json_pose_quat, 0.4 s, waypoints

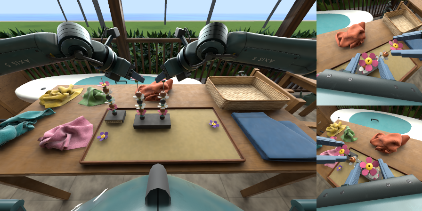R 507 -23 288, 55 48 -68, 65 -76 0, 52. L 504 87 289, 56 -47 -68, -64 -77 1, 52. Base. Head 0 41. Camera 113 0 483, 75 0 -66, 0 -100 0
{"right": {"position": [0.507, -0.023, 0.288], "rotation": [0.141, -0.859, -0.318, -0.374], "gripper": 0.052}, "left": {"position": [0.504, 0.087, 0.289], "rotation": [0.138, 0.863, -0.308, 0.375], "gripper": 0.052}, "base": [0.000, 0.000, 0.000], "head": [-0.002, 0.721]}

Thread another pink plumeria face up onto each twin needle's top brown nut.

{"right": {"position": [0.507, -0.023, 0.286], "rotation": [0.138, -0.860, -0.320, -0.373], "gripper": 0.049}, "left": {"position": [0.504, 0.087, 0.287], "rotation": [0.138, 0.864, -0.308, 0.374], "gripper": 0.049}}
